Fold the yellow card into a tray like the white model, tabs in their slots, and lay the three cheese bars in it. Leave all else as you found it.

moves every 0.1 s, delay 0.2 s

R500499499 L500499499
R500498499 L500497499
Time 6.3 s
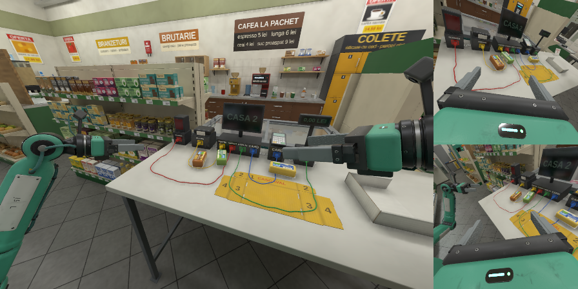C526 R542534318438538569576508564110e644575287 L428558370573528562567481429110e363613281 E502525

R500494499e500496500 L500493499e501495501
R500488498e500490499 L500488499e501489500
R501483498e500485499 L500483498e500484500
R501479498e500482501 L501479498e500481502
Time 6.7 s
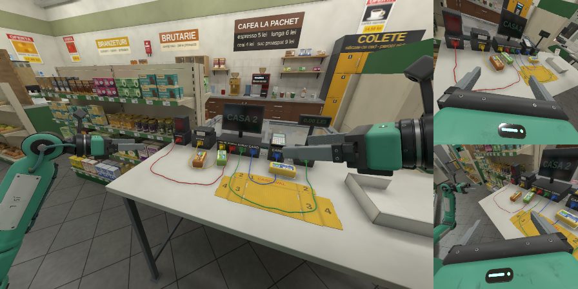C526 R542534318438538569576508564110e644575287 L428558370573528562567481429110e363613281 E502525

R500475499e498478503 L501474499e500478504
R500476499e499479502 L500476499e501478502
R500478499e500480500 L500478499e501479500
R500477499e500479500 L500477499e501478501
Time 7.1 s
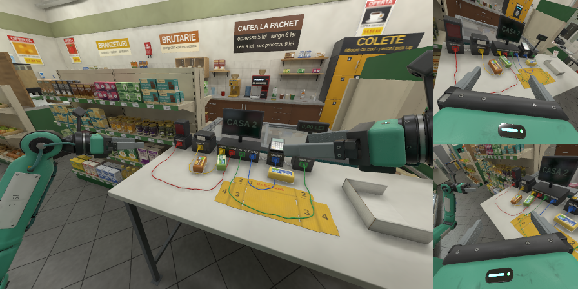C526 R542532318438538569576508564110e644575288 L429556370573528562567481429110e363613282 E502525

R500477499e500480500 L500477499e500478501
R501478499e500481500 L500478499e500479501
R501480499e500482500 L500480499e501481501
R500481499e500483500 L500481499e501482500
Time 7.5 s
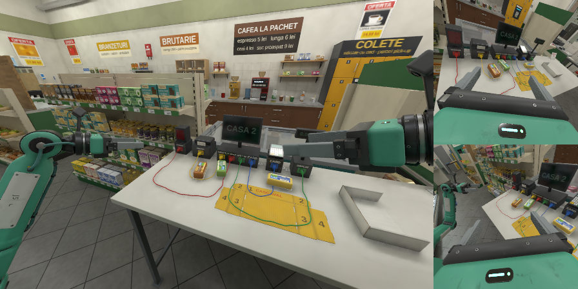C526 R542532318438538569576508564110e644575288 L428556370573528562567481429110e363613282 E502525

R500480498e500482500 L501480498e501481500
R500478498e500480500 L501478498e501479501
R500478498e500480500 L500478499e501479501
R500478499e500480500 L500477499e501478501
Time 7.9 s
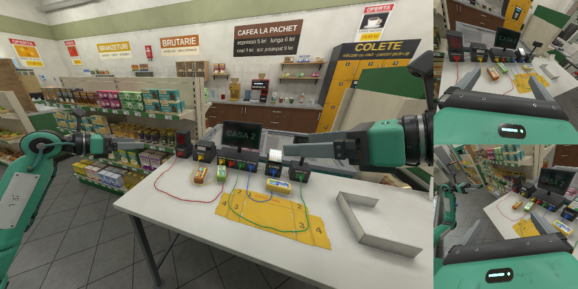C526 R542532318438538569576508564110e644575288 L429556370573528562567481429110e363613282 E502525

R500477499e500479500 L500476499e501478501
R501477499e500480500 L500477499e501478501
R501478498e500480500 L500478499e501479501
R500479499e500481500 L501479498e501480500
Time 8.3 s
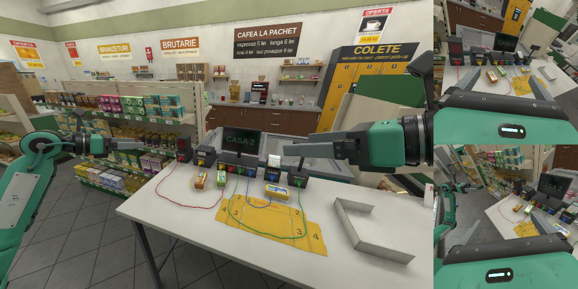C526 R542532318438538569576508564110e644575288 L428556370573528562567481429110e363613282 E502525

R500480499e500481499 L501479498e501480500
R500482498e501483498 L500481499e501481499
R500486498e501487497 L500486499e501485498
R500492499e501494499 L500492499
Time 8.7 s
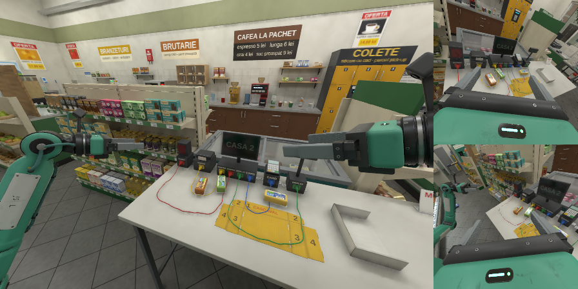C526 R542533318438538569576508564110e644576288 L429557370573528562567481429110e363614282 E502525

hold
hold
hold
hold
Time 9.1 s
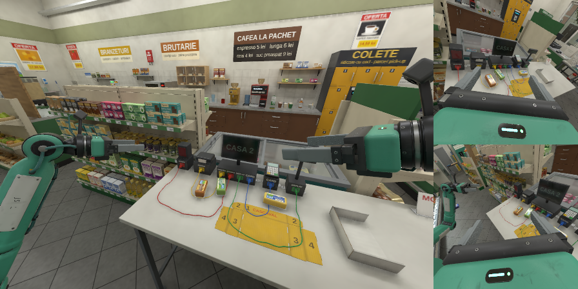C526 R542534318438538569576508564110e644576287 L428558370573528562567481429110e363613281 E502525

hold
B503500493
B508499478
R502499500 B515498460
B520498447
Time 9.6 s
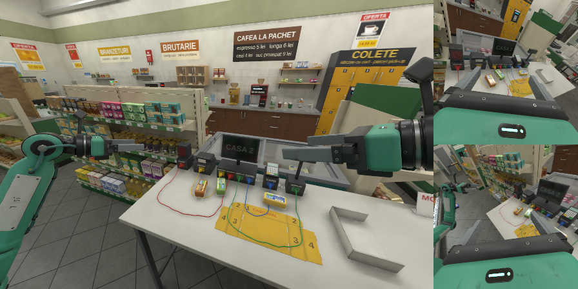C526 R542534318438538569576508564110e644575288 L428558370573528562567481429110e364613282 E502525

B524498439
B524497437
B522497441
B518498451
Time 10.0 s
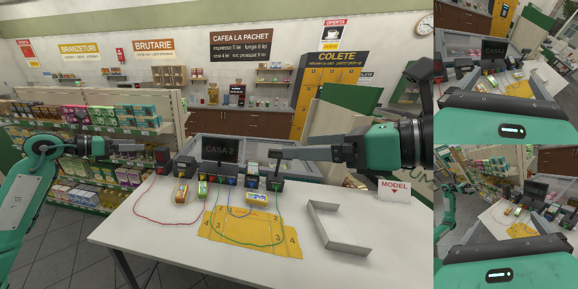C526 R542534319438538569576508564110e644575287 L428558370573528562567481429110e364613281 E502525

B513498465
B506499483
hold
hold
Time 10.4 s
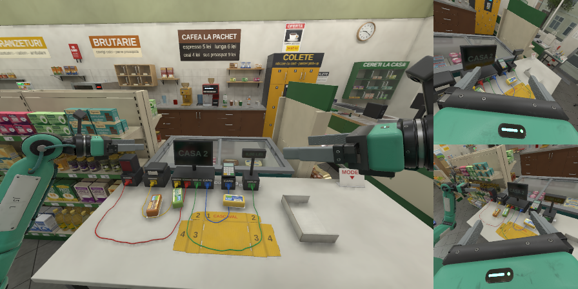C526 R542534318438538569576508564110e644575286 L428558369573528562567481429110e363613280 E502525

hold
hold
hold
L501499499
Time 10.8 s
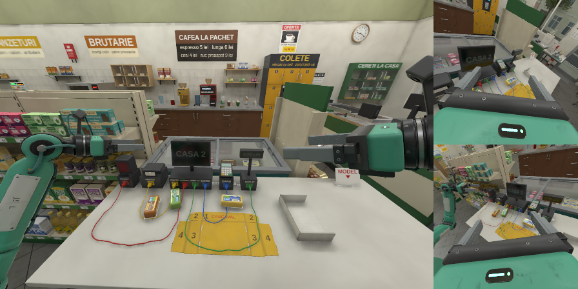C526 R542534318438538569576508564110e644575287 L428558370573528562567481429110e364613281 E502525

hold
hold
hold
E500501
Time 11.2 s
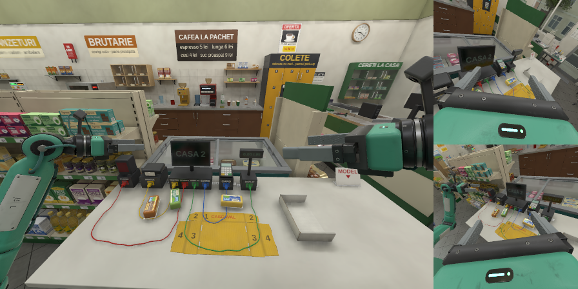C526 R542534318438538569576508564110e644575287 L428558370573528562567481429110e363613281 E502525

E499514
E496540
E493569
E492586
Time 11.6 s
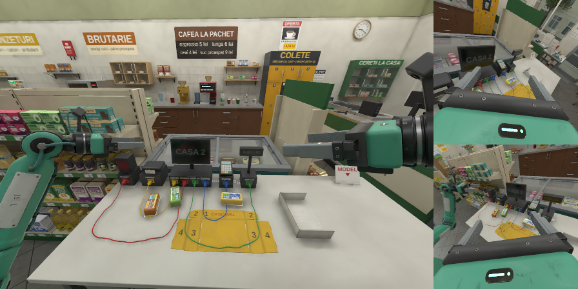C529 R542533319438538569576508565110e644574288 L428557370573528562568481429110e363612281 E502529

E493581
E495555
hold
hold
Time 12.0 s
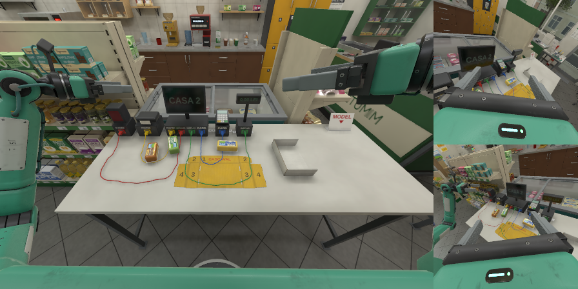C547 R539526322436538567574508567110e642567295 L424550370571528564570481431110e362606279 E500546

hold
hold
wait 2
R498510504499497496500 L511506496498498501500
R494522511497494492500 L523515492495496502500
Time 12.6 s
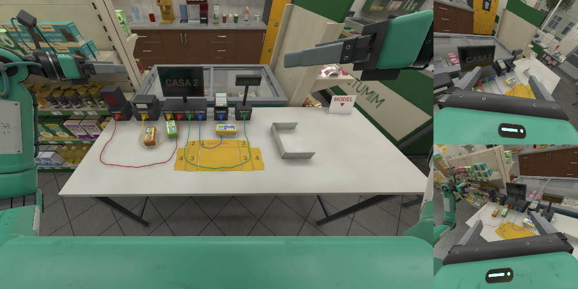C550 R538525323435538566574508567110e642566296 L423549370571528565570481432110e361604279 E500550

R491535519495492488500 L535524489492494503500
R490544524494490485500 L544531486490492504460e506504506
R489549525493488483500 L548533484490491505460e512506513
R490549525493488483500 L549533484490491505460
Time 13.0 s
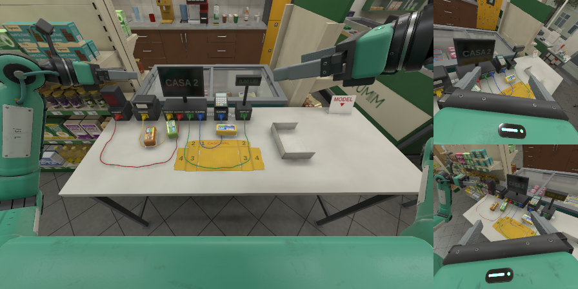C550 R536534329435548559569503573110e640570298 L432555368566535566575478437110e361605279 E500550

R489549524493488483500 L549533484489491504460
R489548524493488483500 L548534483489492504460
R490548525493488483500 L548533483489492505460
R491548525494488483500 L548533483489491505500
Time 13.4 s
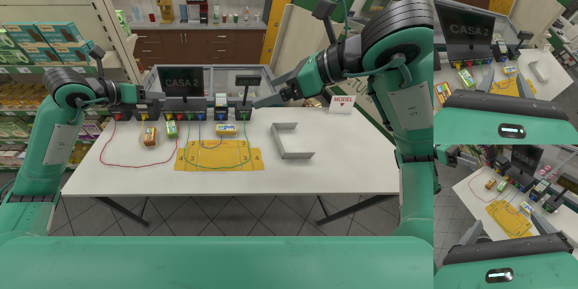C550 R531556340441569541554496584110e633577303 L453571361554550568584475452040e368608286 E500550

R491547525494488482500 L548533483489491504500
R491546525494488482500 L548533483489491504500
R491546525493488483500 L548533483489492505500e544502529
R491546525493489483500 L548533482489492505500e533484532
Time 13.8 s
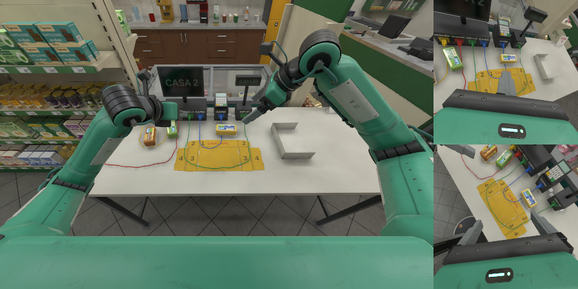C550 R527578351455586523535493593110e624580311 L474586354541564565591474468000e384612300 E500550

R491545526494489483500 L548533482489491504500e528471535
R491545525494488483500e469495519 L547533482489491504500e530466535
R492546524495489484500e471490518 L546535482489492504500e534465532
R494545523495490485500e469495516 L544537483489493504500e535467527
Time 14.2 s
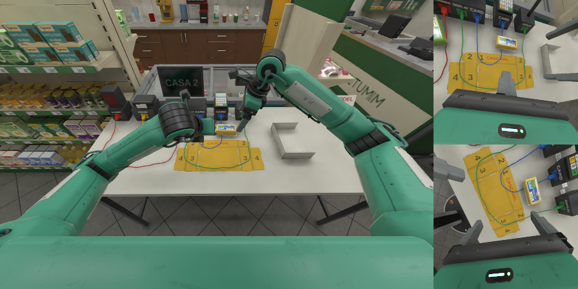C550 R523598363476597506516497599110e611581320 L495601347527576559596477485000e401607314 E500550

R495543517496492489500e473505510 L535538486491494503500e528474519
R496539510498495493500 L523538490494496502500e520494507
R498531504 L511533494e508509498
R499522500 L503525497e499512495
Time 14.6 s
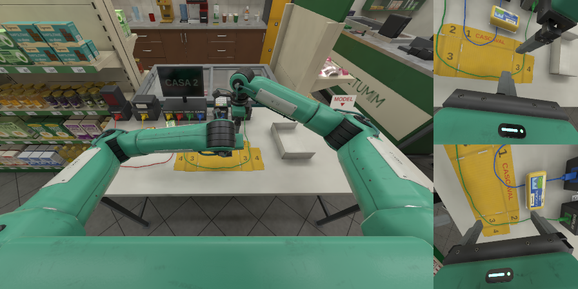C550 R520619372497600495500505600110e598580326 L513617341516585550598482499000e416593325 E500550

R499511499 L500512499499500499500
L499503499
R500499500
hold
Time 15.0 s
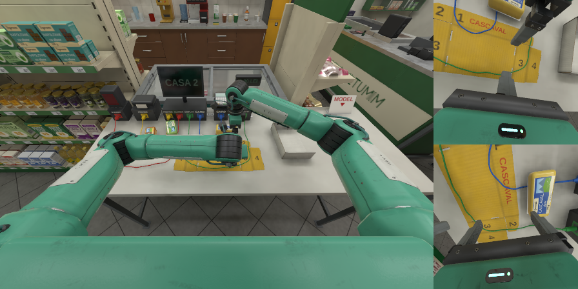C550 R519630374500600495498505600110e596584325 L516628340515587547598483502000e418596324 E500550

hold
hold
R499498498
L500499498
R500498498
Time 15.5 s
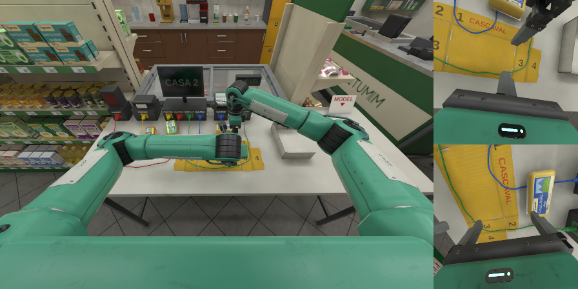C550 R519630374500600495499505600110e596584325 L516628340515587547598482502000e418596324 E500550

hold
hold
R499499499
R498502498 L499502499
R497508496 L498509500
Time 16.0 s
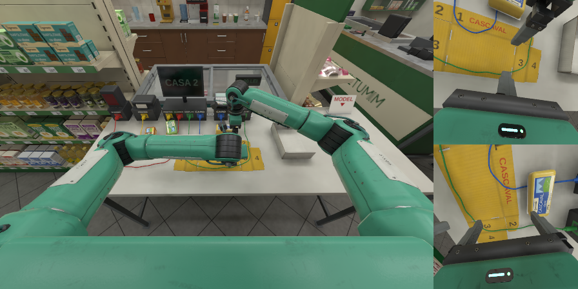C550 R519629374500600495499505600110e596584325 L516628340515587547598482502000e418597324 E500550

R496515495 L497516501
R495520494 L496521501
R495522494 L496523501
R496523495 L498523502
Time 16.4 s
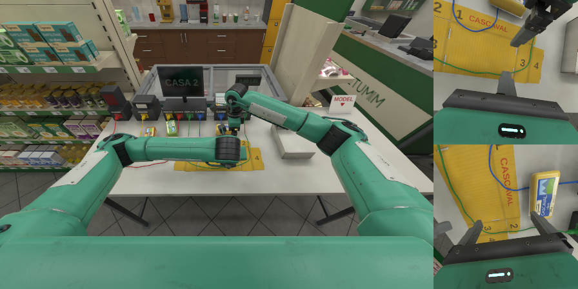C550 R518633373500600495499505600110e596586325 L515632340515587547598483502000e417598323 E500550

R497521496 L499522503
R499518498 L500518503
R499514499 L501515502
R500511499 L501512502
